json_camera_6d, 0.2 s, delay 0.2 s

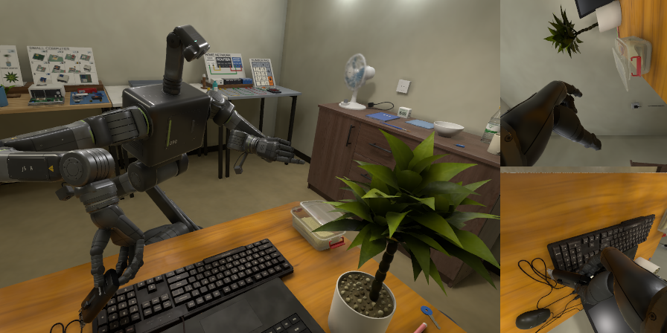R -271 217 516, 1 87 -49, 51 41 75, 12, tips 16 32 124, 21 60 126, 4 60 125, -12 59 120, -27 56 110. L 154 -20 912, 95 25 17, -15 -9 98, 66, tips 15 8 124, 16 -102 125, 6 -43 74, -10 -40 66, -21 -39 60. Base. Camera 535, 6 -90 -43
{"right": {"position": [-0.271, 0.217, 0.516], "rotation": [-0.858, 0.256, 0.446, 0.514, 0.414, 0.751], "gripper": 0.012, "thumb": [0.016, 0.032, 0.124], "index": [0.021, 0.060, 0.126], "middle": [0.004, 0.060, 0.125], "ring": [-0.012, 0.059, 0.120], "little": [-0.027, 0.056, 0.110]}, "left": {"position": [0.154, -0.020, 0.912], "rotation": [-0.259, 0.964, 0.053, -0.148, -0.094, 0.985], "gripper": 0.066, "thumb": [0.015, 0.008, 0.124], "index": [0.016, -0.102, 0.125], "middle": [0.006, -0.043, 0.074], "ring": [-0.010, -0.040, 0.066], "little": [-0.021, -0.039, 0.060]}, "base": [0.000, 0.000, 0.000]}

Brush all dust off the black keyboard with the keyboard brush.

{"right": {"position": [-0.264, 0.228, 0.523], "rotation": [-0.794, 0.278, 0.541, 0.607, 0.410, 0.681], "gripper": 0.000, "thumb": [0.017, 0.059, 0.113], "index": [0.020, 0.042, 0.119], "middle": [0.004, 0.054, 0.123], "ring": [-0.013, 0.056, 0.119], "little": [-0.027, 0.056, 0.110]}, "left": {"position": [0.154, -0.020, 0.912], "rotation": [-0.259, 0.964, 0.053, -0.148, -0.093, 0.985], "gripper": 0.066, "thumb": [0.015, 0.008, 0.125], "index": [0.016, -0.102, 0.125], "middle": [0.006, -0.043, 0.075], "ring": [-0.010, -0.040, 0.066], "little": [-0.021, -0.038, 0.059]}, "base": [0.000, 0.000, 0.000]}
